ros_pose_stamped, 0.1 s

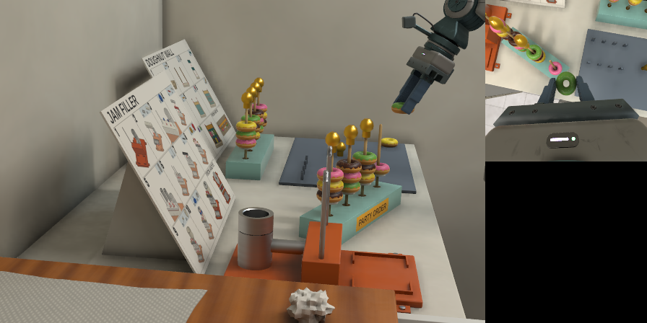R 450 81 202, 50 1 -87, 3 -100 1, 40. Base. Camera 923 1522 485, -9 -96 -27, -100 9 2
pose: {position: {x: 0.4503, y: 0.0812, z: 0.2023}, orientation: {x: -0.966, y: -0.016, z: -0.259, w: 0.000}}
gripper: {position: 0.0400}
base: {forward: 0.0000, left: 0.0000, turn_left: 0.000}

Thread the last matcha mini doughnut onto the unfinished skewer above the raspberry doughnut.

pose: {position: {x: 0.4544, y: 0.1109, z: 0.2022}, orientation: {x: -0.966, y: -0.013, z: -0.260, w: 0.000}}
gripper: {position: 0.0387}
base: {forward: -0.0002, left: 0.0000, turn_left: 0.000}
